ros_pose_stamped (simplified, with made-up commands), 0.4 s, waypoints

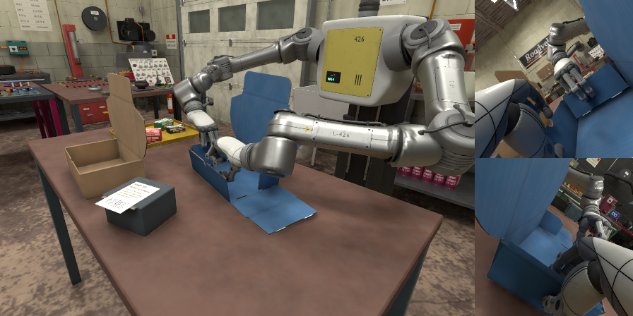R 602 -126 53, -3 15 -99, 2 99 15, 19, tips 16 32 133, 27 67 134, 7 67 134, -11 47 60. L 658 24 71, 13 -60 -79, -17 77 -62, 27, tips 15 -21 122, 17 -81 123, 6 -47 80, -11 -43 71. Base. Camera 989 639 383, -50 -78 -38, -84 54 1
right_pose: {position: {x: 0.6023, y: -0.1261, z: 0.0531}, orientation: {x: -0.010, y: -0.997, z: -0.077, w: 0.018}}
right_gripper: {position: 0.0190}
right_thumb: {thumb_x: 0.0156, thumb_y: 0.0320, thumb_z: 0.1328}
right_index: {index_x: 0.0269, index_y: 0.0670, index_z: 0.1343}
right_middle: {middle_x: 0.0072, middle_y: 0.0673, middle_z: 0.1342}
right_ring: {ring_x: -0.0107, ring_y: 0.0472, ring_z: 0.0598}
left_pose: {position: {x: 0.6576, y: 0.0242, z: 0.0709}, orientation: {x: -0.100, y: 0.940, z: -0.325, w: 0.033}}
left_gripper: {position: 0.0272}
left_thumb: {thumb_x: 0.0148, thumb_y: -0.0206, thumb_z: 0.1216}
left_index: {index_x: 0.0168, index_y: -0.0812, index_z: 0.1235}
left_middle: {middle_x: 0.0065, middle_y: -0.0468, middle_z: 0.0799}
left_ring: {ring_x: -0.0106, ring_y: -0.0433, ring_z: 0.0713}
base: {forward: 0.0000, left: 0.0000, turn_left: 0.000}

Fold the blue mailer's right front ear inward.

right_pose: {position: {x: 0.6021, y: -0.1260, z: 0.0532}, orientation: {x: -0.010, y: -0.997, z: -0.077, w: 0.019}}
right_gripper: {position: 0.0029}
right_thumb: {thumb_x: 0.0077, thumb_y: 0.0681, thumb_z: 0.1177}
right_index: {index_x: 0.0239, index_y: 0.0510, index_z: 0.1293}
right_middle: {middle_x: 0.0062, middle_y: 0.0513, middle_z: 0.1282}
right_ring: {ring_x: -0.0107, ring_y: 0.0467, ring_z: 0.0607}
left_pose: {position: {x: 0.6772, y: 0.0172, z: 0.0683}, orientation: {x: -0.101, y: 0.940, z: -0.325, w: 0.035}}
left_gripper: {position: 0.0267}
left_thumb: {thumb_x: 0.0146, thumb_y: -0.0209, thumb_z: 0.1214}
left_middle: {middle_x: 0.0063, middle_y: -0.0470, middle_z: 0.0795}
left_ring: {ring_x: -0.0106, ring_y: -0.0432, ring_z: 0.0717}
